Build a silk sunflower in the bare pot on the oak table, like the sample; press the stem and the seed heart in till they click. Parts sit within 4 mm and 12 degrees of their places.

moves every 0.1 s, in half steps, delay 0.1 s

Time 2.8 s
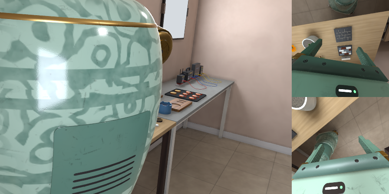C517 R471624507500600500578500562110e476595439 L394593447500600499421499438110e342535397

hold
Re514504504
Re535508508
Re543508510
L502498499
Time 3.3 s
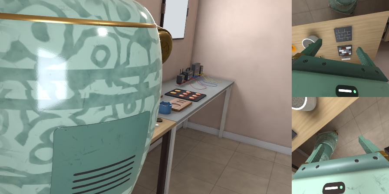C517 R471624507501600500578500562110e480596440 L394594447500600499421499438110e342536397

hold
hold
hold
hold
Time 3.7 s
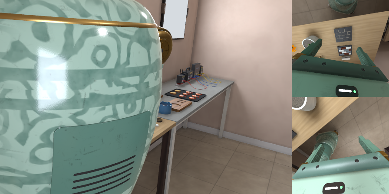C517 R471624507500600500578500562110e483596441 L394593447500600499421499438110e342535397

hold
B501498500
B503493501
B505486502
B508479502
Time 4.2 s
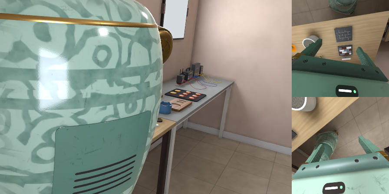C517 R471624508500600500578500562110e483596442 L394593448500600500421500438110e343535398

R504502502 B510473503
B513467504
B515460504
B517455504
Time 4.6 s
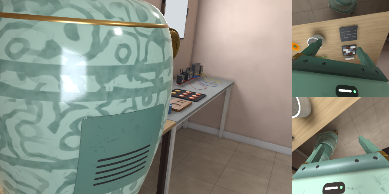C517 R477624521500600500578500563110e489596453 L401593459500600500422500437110e349536408

B519451505
B521447506
B523442506
B524439507
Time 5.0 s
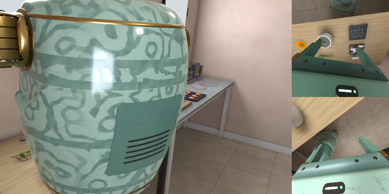C517 R487624542500600500577500564110e500596474 L412593480500600500423499436110e360535426

B524437507
B525435507
B525434507
B526434507
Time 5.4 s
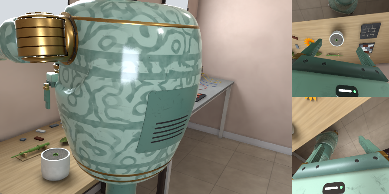C517 R499624569500600500575500566110e513596500 L425593505500600500424499434110e374535450

B525436507
B525436507
B524437507
B523441506
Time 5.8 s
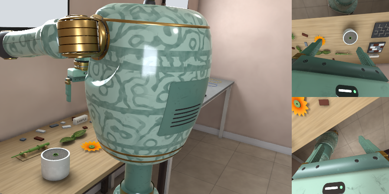C517 R510624597500600500574500568110e525596529 L438593531500600499426499433110e388535476

B522444506
B521448506
B519452505
B516458504
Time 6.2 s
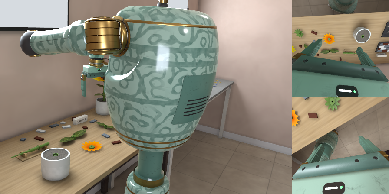C517 R519624621500600500573500569110e536596553 L448593554500600499427499432110e400535498

B514463504
B512469504
B509475503
B506482502
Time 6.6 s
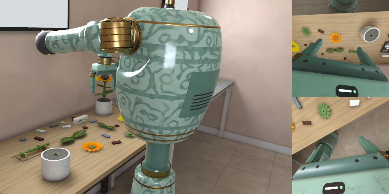C517 R525624636500600500572500570110e543596570 L454593568499600499428499431110e407535512

B504489501
hold
hold
hold
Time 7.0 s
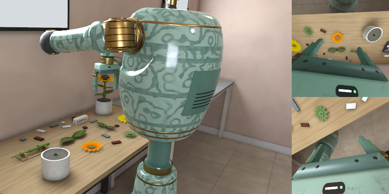C517 R526624639500600500572500570110e545596575 L456593572499600499428499430110e410535517

hold
hold
R513494527500496500500e482492517 L476498498500502500500
R526482552500490500500e461482537 L444498491503508501482
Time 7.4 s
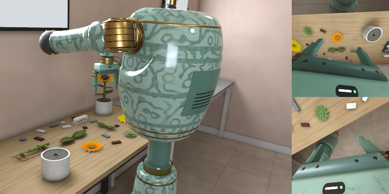C517 R526624640500600500571500570110e545596575 L456593571500600499428499431110e409535517

R536458574500478500500e428464558 L410494485506522503500
R545436589502466499500e397436578 L388492482508536507460
R546422591502462499500e389410592 L381488482512546509468
R546416587501460497500e408392600 L378488481515552510482
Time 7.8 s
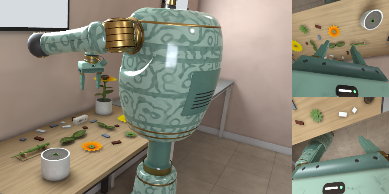C517 R535614657499600500556501583110e530588587 L435592568497600505415500447060e403537504

R549416587501460497500e438382603 L378492481516554507500
R549420587501462497500e474388598 L380496480517556506500
R539438570502474499500e505422576 L384504480517556506500
R530456552502486499500 L384512480518556503500
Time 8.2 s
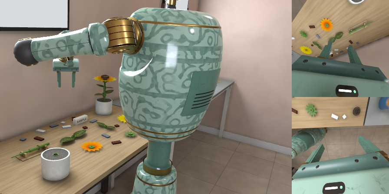C517 R544597675499600499531501595110e517564609 L408591564498598519401501485050e400541485

R516476528 L387524480517554502500
L389536481516554500500
R500498500 L399554485517554497500
L408570489517554497500
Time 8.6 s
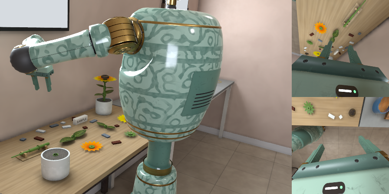C517 R547593680500600500527500596110e519557616 L383597560509595530404501526050e401546475

L431586496514550496500
L455598503511542496500
R502500499500498500500 L483586507508526498500
R502500499 L501564509504512500500
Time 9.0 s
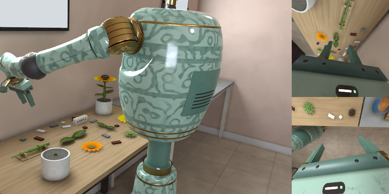C517 R547593680500600500527500596110e519558616 L370616559525591533418501557050e404553486

R502498499500500500500 L504532507501504502500
hold
hold
hold
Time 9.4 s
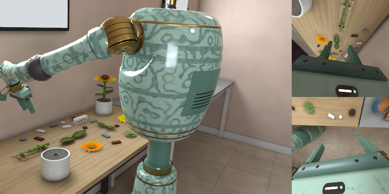C517 R547593680500600500527500596110e519558616 L370622560525591534420500560050e407556493

hold
hold
R500502500 L502502499
R500512500e497510499 L502512499e503516501
R502524499e496522500 L500524500e504534502
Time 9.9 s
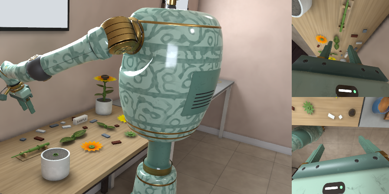C517 R547594680500600500527500596110e519558616 L370622560525591534420500560050e407556493

R499534498e494532501 L501534502e503548501
R500542500e494538501 L500542500e503552501
R500552500e497546499 L500552500e506554506
R500546500e497544499 L502548499e503550505
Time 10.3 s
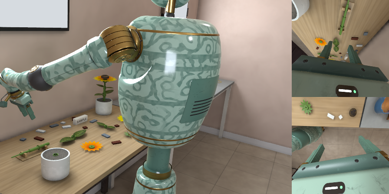C517 R547603680500600500527500596110e518564616 L370631560525591534420500560050e408565493

R500540500e496540500 L502542499e500546500
R502534499e493536504 L500534500500500500500e498542497
R502538499e493538504 L502538499e498546497
R500540500e495540503 L500540500e499548498
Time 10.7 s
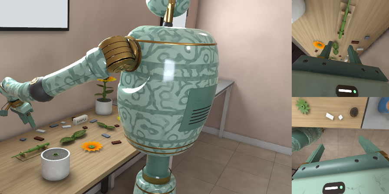C517 R547612680500600500527500596110e518574617 L370641560525591534420500560050e408576493

R500540500e494540501 L500540500e499548498
R502538499e492538502 L502538499e498546497
R502536499e493538504 L500536500e497544495
R502538499e493540504 L500538500e497546495
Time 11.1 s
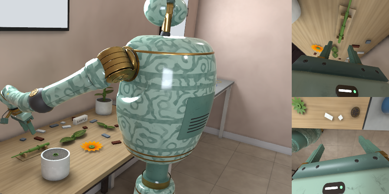C517 R547621680500600500527500596110e516582617 L370650560525591533420500560050e408586493

R500542500e493542504 L502542499e498550497
R500538500e490538503 L499538498e497546495
R502536499e490538503 L500536500e497546495
R501536497e491538505 L502536499e497546495
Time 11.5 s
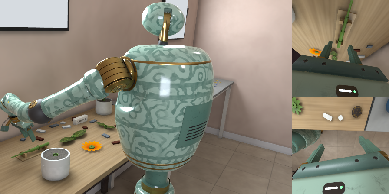C517 R547630680500600500527500596110e515591618 L370659560525591533420500560050e407597492

R499536498e490536503 L502536499e497546495
R500530500e488530507 L500528500e495544491
R500516500e488520507 L500516500e493534492
Re493508504
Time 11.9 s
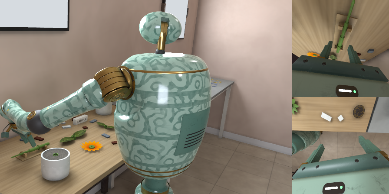C517 R547637680500600500527500596110e512599619 L370666560525591533420500560050e406606490

R502498499
L502498499
hold
hold
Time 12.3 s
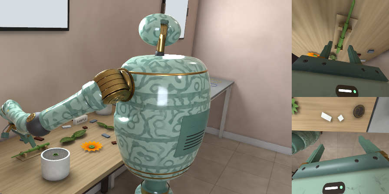C517 R547637680500600500527500596110e511600620 L370666560525591534420500560050e406608490

L506520510500498500500
L514540520
L515546521
L512540516
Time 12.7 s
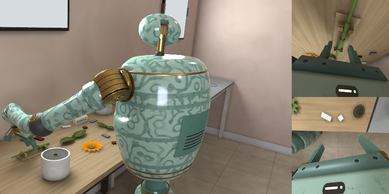C517 R547637680500600500527500596110e511600620 L372671563525591534419500559050e407610492

L508528509
L505514504
hold
hold
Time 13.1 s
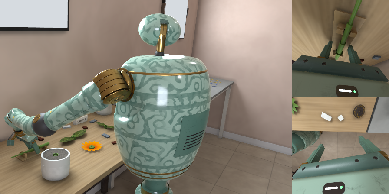C517 R547637680500600500527500596110e511600620 L373677565525591534419500559050e409611496

L500498500502500499460
L502500499502500499460
L502500499500500500460
L499498498500500500483
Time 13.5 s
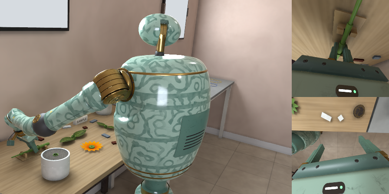C517 R547637680500600500527500596110e511600620 L373677565525590534419500559014e409611496

hold
L500500500
hold
hold
L502476499
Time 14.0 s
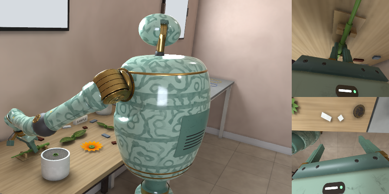C517 R547637680500600500527500596110e511600620 L373677565526590534419500559014e409611496

L501450497498498501500
L497422490495498503500
L494402482491500505500
L489394465484498509500
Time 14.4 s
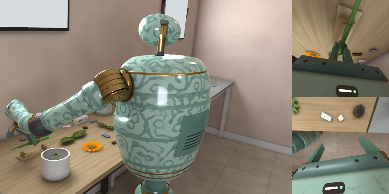C517 R547637680500600500527500596110e511600620 L372664564523592532419500558014e407610492

L484396445476496514500
L477406425471496517500
L473416409468494521500
L470428397465494520500
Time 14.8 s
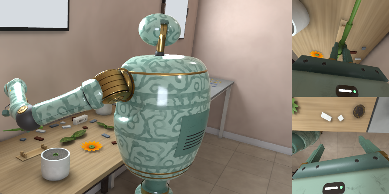C517 R547637680500600500527500596110e511600620 L368643550510598516417500555014e400600482

L467440387464494521500
L464450382464492521500
L465458379464492518500
L465464377464494518500
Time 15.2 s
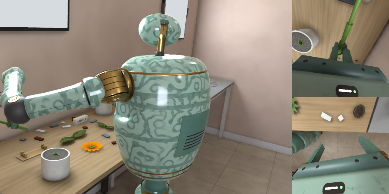C517 R547637680500600500527500596110e511600620 L361630526494599490414500551014e396588469

L466472378464494518500
L474480404471494514500
L481486432480496509500
L489494465489498504500
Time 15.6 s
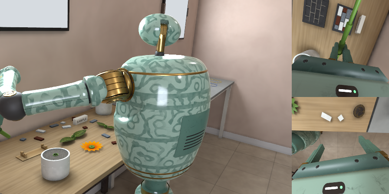C517 R547637680500600500527500596110e511600620 L355625504483593468412500547014e397581458

L496498489
hold
hold
hold
B501496500
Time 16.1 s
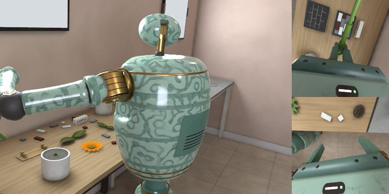C517 R547637680500600500527500596110e511600620 L354625501482592465412501547014e397580457

B503488500
B506480500
B508472500
B510465500
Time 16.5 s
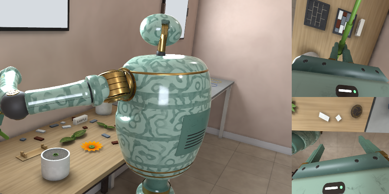C517 R549637684500600500527500596110e514600624 L356625505482592465412501547014e400580461

B512457500
B513451500
B514446500
B516442499
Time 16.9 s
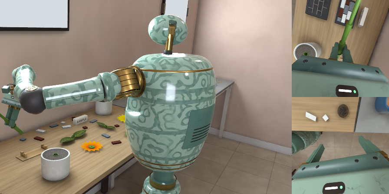C517 R558637701500600500527500596110e523600640 L366625521482592465412501547014e409580477

B517439499
B518436500
B519433500
B518433500
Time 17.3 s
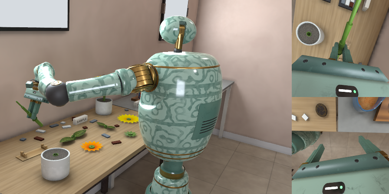C517 R573637725500600500527500596110e537600665 L380625546482592465412501547014e423580502

B518434500
B518436500
B517438499
B516442499
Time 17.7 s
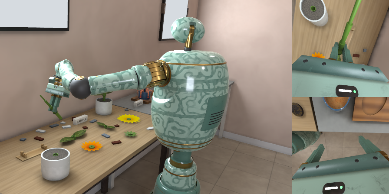C517 R588637751500600500527500596110e553600691 L395625572482592465412501547014e438580528

B515446500
B513452500
B511458500
B510465500
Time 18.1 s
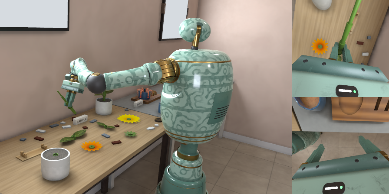C517 R601637773500600500527500596110e565600712 L408624594482592465412501547014e451580550

B508472500
B505480500
L500500496 B503488500
hold
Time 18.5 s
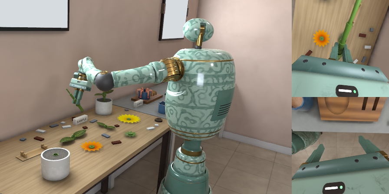C517 R608637785500600500527500596110e572600724 L414625606482592465412501547014e457580561

hold
hold
hold
hold
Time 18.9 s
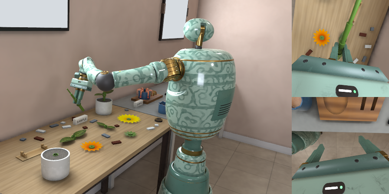C517 R608637785500600500527500596110e573600725 L415625606482592465412501547014e458580562

L493494472491498505500
L484492437483496510500
L477490405473496513500
L470488381465494516500
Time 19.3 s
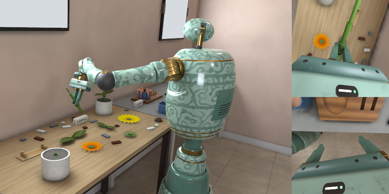C517 R608637785500600500527500596110e573600725 L413624600479589459411500546014e459579559

L468490373462494518500
L468494370462494518500
L468498370462494518500
L469502372462494518500
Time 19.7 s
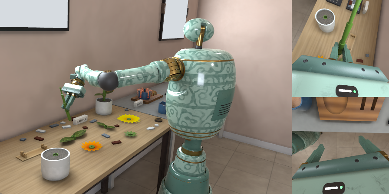C517 R608637785500600500527500596110e573600725 L406622573472571436409501541014e463576549

L469510372463494517500
L472516380469494514500
L475524394477498509500
L479526417489500504500
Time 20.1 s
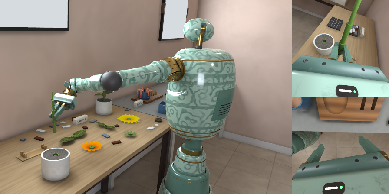C517 R608637785500600500527500596110e573600725 L399624545469548418407501536014e466575543

L488518447
L496510477
L499504494500500500500
hold
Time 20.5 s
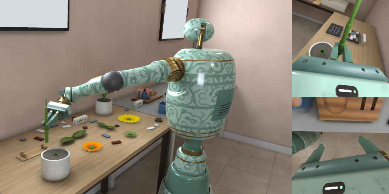C517 R608637785500600500527500596110e573600725 L396628533468543415407501536014e467575541

hold
hold
L517502485501500502500
L535502468
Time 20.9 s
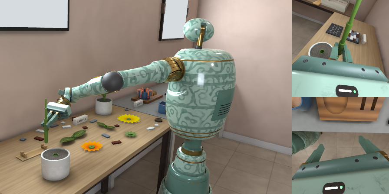C517 R608637785500600500527500596110e573600725 L397628532468542415407501536014e467575541

L548500451
L554502445
L548510451
L539516463
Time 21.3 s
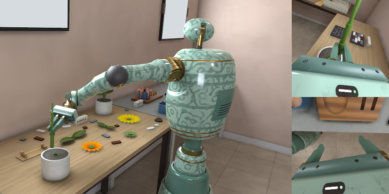C517 R608637785500600500527500596110e573600725 L407629522467542415407500536014e472566534

L522516478
L508512491
hold
hold
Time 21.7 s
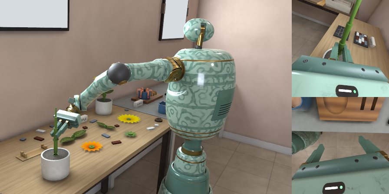C517 R608637785500600500527500596110e573600725 L411632518468542415407500536014e474563532

hold
L500502500
L500506500
L502510499
L502510499
